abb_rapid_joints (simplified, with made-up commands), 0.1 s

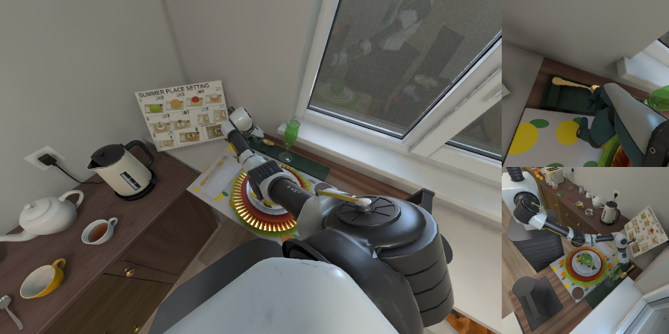R joints 44 8 46 -22 -82 84, 593 -394 57, 8 15 -99, 7 -99 -14, 8, tips 17 30 106, 18 64 108, 7 44 74, -9 40 66, -21 39 60. Torso joints 451. Base. Camera 56 -45 681, 51 -33 -79, -54 -84 0
MoveAbsJ [44.1,8.4,46.1,-22.0,-81.7,84.2], v10, fine, tool0;
g_MoveTo 8.2;
Set_thumb [17.2,30.4,106.4];
Set_index [17.9,63.5,108.0];
Set_middle [6.6,43.7,74.4];
Set_ring [-9.4,40.1,65.9];
Set_little [-20.9,38.9,59.9];
Set_torso [451.3];
Set_base [0.0,0.0,0.0];

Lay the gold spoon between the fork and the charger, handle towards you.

MoveAbsJ [43.4,13.0,45.1,-19.8,-71.9,67.7], v300, fine, tool0;
g_MoveTo 8.8;
Set_thumb [17.2,30.3,106.4];
Set_index [18.1,63.6,108.2];
Set_middle [6.5,43.8,73.7];
Set_ring [-9.5,40.0,65.1];
Set_little [-20.7,38.9,60.1];
